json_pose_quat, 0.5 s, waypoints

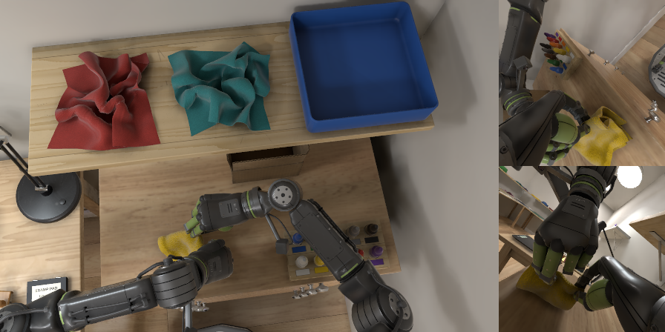R 468 -79 84, -1 58 -82, 1 82 58, 3, tips 15 36 125, 21 53 126, 9 55 126, -10 43 56, -22 42 51. L 398 -83 83, 33 29 -90, -1 95 30, 1, tips 15 -37 125, 25 -53 125, 8 -53 127, -10 -43 56, -22 -42 51. Base. Camera 277 -144 1044, 31 -8 -95, -22 -98 1
{"right": {"position": [0.468, -0.079, 0.084], "rotation": [0.006, -0.004, -0.953, -0.302], "gripper": 0.003, "thumb": [0.015, 0.036, 0.125], "index": [0.021, 0.053, 0.126], "middle": [0.009, 0.055, 0.126], "ring": [-0.010, 0.043, 0.056], "little": [-0.022, 0.042, 0.051]}, "left": {"position": [0.398, -0.083, 0.083], "rotation": [0.169, 0.021, 0.974, 0.153], "gripper": 0.001, "thumb": [0.015, -0.037, 0.125], "index": [0.025, -0.053, 0.125], "middle": [0.008, -0.053, 0.127], "ring": [-0.010, -0.043, 0.056], "little": [-0.022, -0.042, 0.051]}, "base": [0.000, 0.000, 0.000]}

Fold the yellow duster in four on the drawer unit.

{"right": {"position": [0.467, -0.077, 0.083], "rotation": [0.005, -0.007, -0.954, -0.301], "gripper": 0.000, "thumb": [0.018, 0.066, 0.111], "index": [0.019, 0.035, 0.118], "middle": [0.005, 0.040, 0.118], "ring": [-0.010, 0.044, 0.056], "little": [-0.021, 0.041, 0.051]}, "left": {"rotation": [0.169, 0.021, 0.974, 0.152], "gripper": 0.000, "thumb": [0.019, -0.068, 0.110], "index": [0.021, -0.041, 0.120], "middle": [0.004, -0.036, 0.117], "ring": [-0.011, -0.043, 0.055]}, "base": [-0.001, 0.000, 0.000]}
